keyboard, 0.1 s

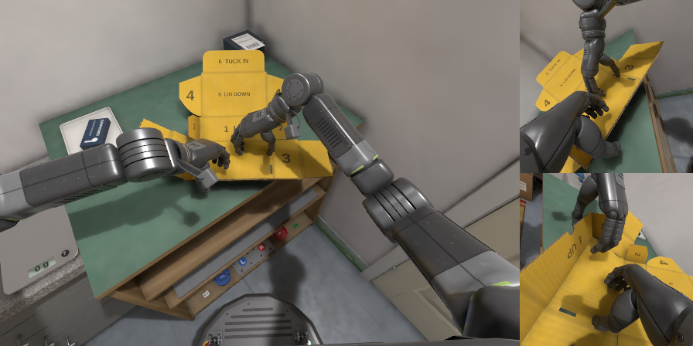R -18 508 434, 0 100 1, -100 -1 8, 64, tips 15 7 124, 21 87 125, 4 85 125, -13 86 121, -28 88 109. L -112 481 332, 5 100 3, -46 5 -89, 62, tips 15 -8 124, 21 -85 125, 4 -85 125, -13 -86 122, -26 -84 111. Base. Head -2 52. Camera 1365, -1 82 58, 100 1 0

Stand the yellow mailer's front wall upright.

R> x15 index 0 -1 0 L> r1 k1
